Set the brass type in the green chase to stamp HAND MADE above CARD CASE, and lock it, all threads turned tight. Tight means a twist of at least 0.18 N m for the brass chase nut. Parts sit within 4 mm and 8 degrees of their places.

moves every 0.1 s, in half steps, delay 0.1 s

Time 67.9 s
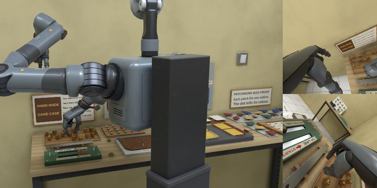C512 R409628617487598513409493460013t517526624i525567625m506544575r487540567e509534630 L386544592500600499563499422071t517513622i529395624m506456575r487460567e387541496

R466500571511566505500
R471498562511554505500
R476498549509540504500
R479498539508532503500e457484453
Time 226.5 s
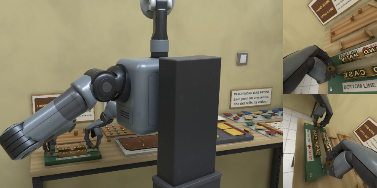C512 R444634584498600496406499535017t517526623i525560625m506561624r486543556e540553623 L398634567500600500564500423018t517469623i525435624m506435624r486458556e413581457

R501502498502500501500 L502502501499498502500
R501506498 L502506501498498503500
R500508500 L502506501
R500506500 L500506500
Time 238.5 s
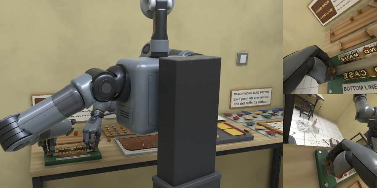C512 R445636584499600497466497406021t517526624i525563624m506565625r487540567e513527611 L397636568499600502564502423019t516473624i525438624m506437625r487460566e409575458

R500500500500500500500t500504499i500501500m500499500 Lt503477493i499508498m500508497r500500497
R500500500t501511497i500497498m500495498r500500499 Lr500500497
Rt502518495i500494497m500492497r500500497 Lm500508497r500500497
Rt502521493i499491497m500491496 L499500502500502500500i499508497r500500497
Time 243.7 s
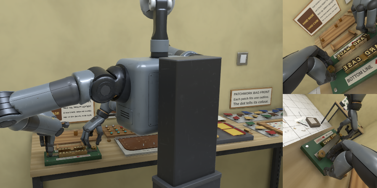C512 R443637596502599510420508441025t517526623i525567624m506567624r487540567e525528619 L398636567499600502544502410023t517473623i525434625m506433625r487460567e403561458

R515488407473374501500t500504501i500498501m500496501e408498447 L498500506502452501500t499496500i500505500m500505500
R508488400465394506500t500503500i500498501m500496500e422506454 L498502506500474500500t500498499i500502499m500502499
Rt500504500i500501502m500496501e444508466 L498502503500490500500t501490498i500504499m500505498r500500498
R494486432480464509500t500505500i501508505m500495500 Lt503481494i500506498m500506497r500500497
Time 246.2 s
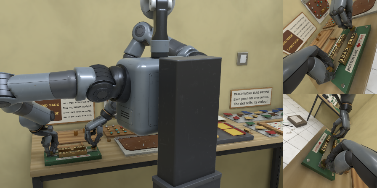C512 R444633587496600501404497473000t515540623i524549622m506549623r487542559e503504591 L399636567501600502476503403016t515471623i525441623m506436624r486457556e398544466

R499468497t503511495i500500499m500499498 Lt500501500
R500454500t502498499i501509501m500508500r500499504 Lt500501500i500498500m500498500
R500446500t501485501i502516502m500513501r500499505 Lt500502500i500498500m500498500
R500444500t501481502i502519502m500517502r500499506 Lt500502499i500497500m500497500
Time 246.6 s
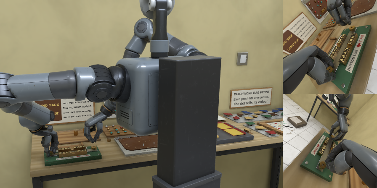C512 R444625586496600501404496473000t516541621i524555623m506554623r487542560e508497591 L399636567501600503476503403021t516474624i525439623m506434624r486457556e398544466

R500450500m500514502r500499505 Lt500502499m500498500
R500464500
R501480498 Li500498500r500500501
R500492500 Lt501500501i500496501r500501505
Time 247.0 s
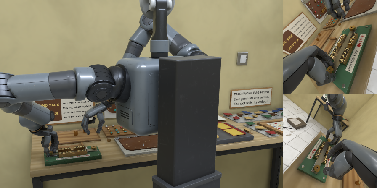C512 R444616586496600501404496473031t517523624i526571625m506570625r487540566e513492590 L398636567501600503476503403025t516476623i525437623m506432624r486457557e398544466

hold
Li500497501r500501505
Lr500501505
R501502498 Lt500499500r500501504
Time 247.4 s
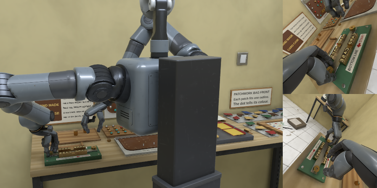C512 R444616586496600501404496473032t517522624i526571625m506571625r487540566e513492590 L398636567501600503476503403027t516476624i525433625m506432624r487458562e398544466

R502506487497496498500 Li500499500r500501503
R504512469493490496500
R505520448488484492500
R508522433487480491500
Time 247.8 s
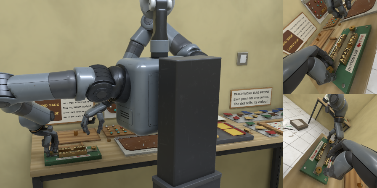C512 R444617582498600497405498468032t517522624i526571625m506571625r487540566e513495594 L399636567501600503476503403027t517475624i525432625m506432624r487460566e398544466

R508520422484474492500
R508516414483470494500
R505508420484468495500 L500500500
R502498427485468497500
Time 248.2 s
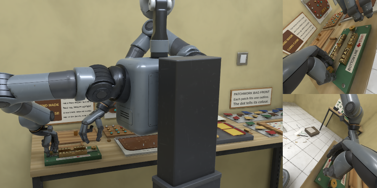C512 R446622564506599486413499450032t517522624i526571625m506571625r487540566e515507605 L399636567501600503476503403027t517475624i525432625m506432624r487460566e398544466

R497488446489470502500e537588565
R493482467493476507500e544594560
R488480492496480509500e549598553
R486482517501486510500e554600545
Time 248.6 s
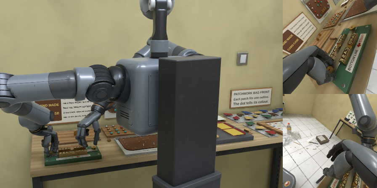C512 R445619554508598481425493434032t517522624i526571625m506571625r487540566e524526618 L398637567501600503476503403027t517475624i525432625m506432624r487460566e398544466

R485484541507492512500e558596535
R488490559511498509500e557588525 Le501500498
R494496572513504506500e554576516
R500500577514508504500e553566511
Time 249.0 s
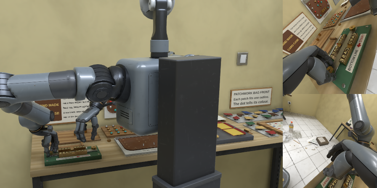C512 R442616564502599487429492430032t517522624i526571625m506571625r487540566e536545623 L398637567501600503476503403027t517475624i525432625m506432624r487460566e398544466

R505502577514510504500e549554506
R509508570513508502500e542550501
R510506559512508500500e532536499
R509506542508506498500e524524499
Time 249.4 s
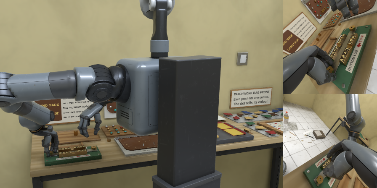C512 R443617580499600497425498434032t517522624i526571625m506571625r487540566e545555624 L399636567501600503476503403027t517475624i525431625m506432624r487460566e398544466

R506502520e514512500
R503502507503502499500
R498500499
R499500497500500500500
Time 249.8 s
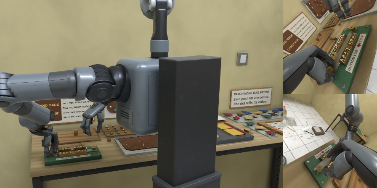C512 R445618584500600500423500436032t517522624i526571625m506571625r487540566e547557624 L398637567501600503476503403027t517475624i525431625m506432624r487460566e398544466

hold
R500500500500498500500
R500504500500494500500
R500510500500486500500
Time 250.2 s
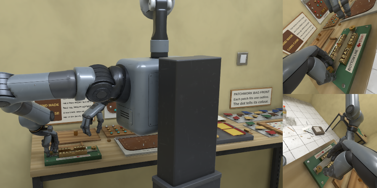C512 R444618584500600500424500435032t517522624i526571625m506571625r487540566e546557624 L398636567501600503476503403027t517475624i525431625m506432624r487460566e398544466

R501516498499474502500
R503520499499462502500
R502526501500448500500
R500528500498438499500
